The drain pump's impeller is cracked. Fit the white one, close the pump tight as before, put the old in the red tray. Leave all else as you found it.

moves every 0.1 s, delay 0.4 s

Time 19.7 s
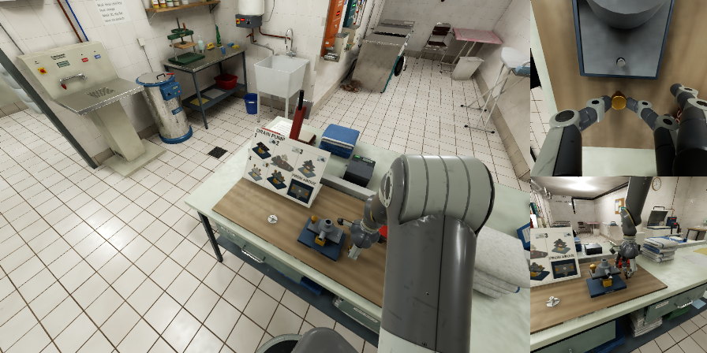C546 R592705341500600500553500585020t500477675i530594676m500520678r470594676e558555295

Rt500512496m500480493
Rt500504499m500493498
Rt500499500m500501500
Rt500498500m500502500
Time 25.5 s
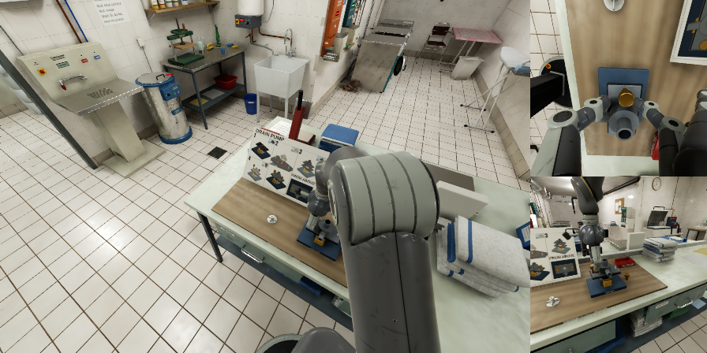C546 R550683362500600500553500585037t500473676i530624657m500534679r470625657e532550288

R525500487t500504499
R529500488t500506498
R511501480t500509497e499488488
R486500470t500509497
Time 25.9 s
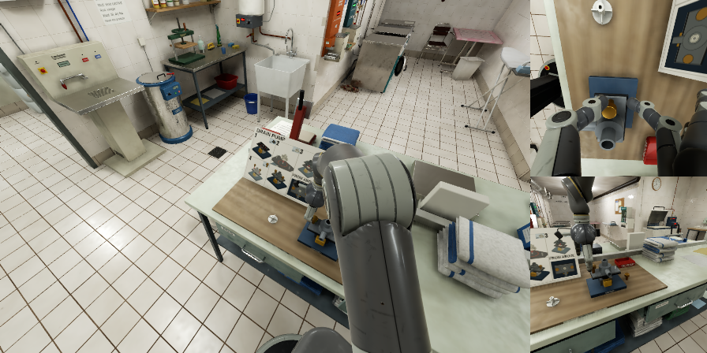C546 R551683371499600499553501585032t500468677i530625657m500524678r470625657e534555293

R476499481t500506498
R480499504t500501500
R479501514t500498501
R474501514m500494499
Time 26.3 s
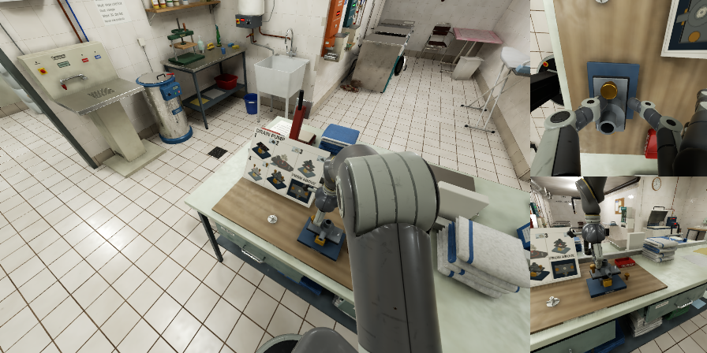C546 R558683364499600500553501585032t500470676i530625657m500526678r470625657e536551290

R490500521m500491498
R514499530m500490498
R525501517m500497499
R521501496m500501500
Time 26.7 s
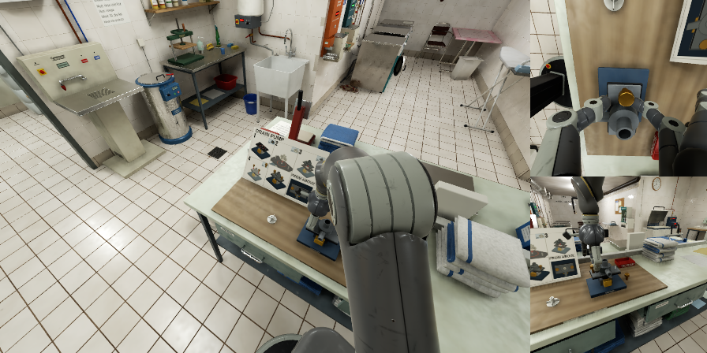C546 R550683362500600500554500584036t500474675i530625657m500533679r470625657e532550288

R525500487
R529501488t500506499
R512501479t500509499
R486500470t500510498
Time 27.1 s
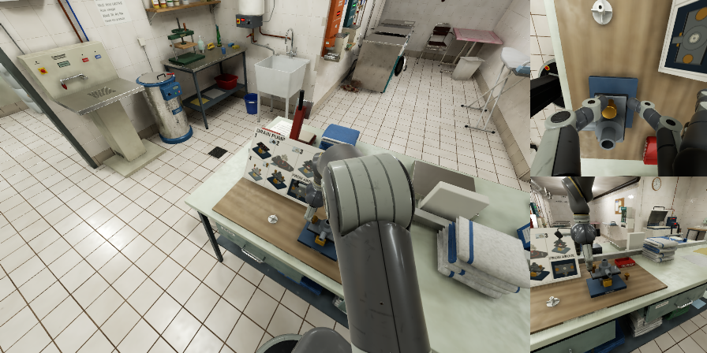C546 R551683371499600499553501585033t500468676i530625657m500524677r470625657e534555293

R476499481t500506499
R480498504t500501500
R479500514t500498501m500497500
R474501514m500494499
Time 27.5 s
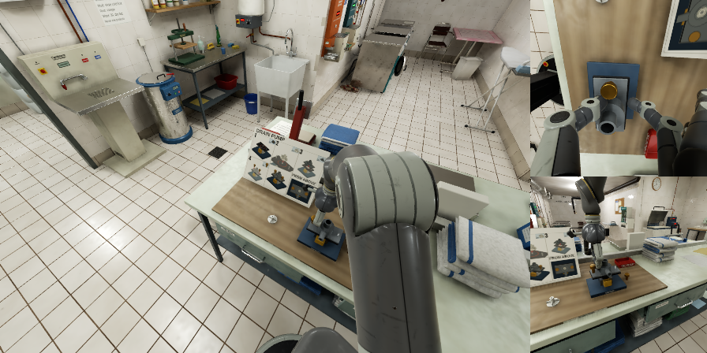C546 R557683362499600500553501585031t500471676i530625657m500526678r470625657e536549287

R490501521t500498500m500490498e494514513
R514500530m500489498e503519520
R525500518m500496500
R521500496m500501500
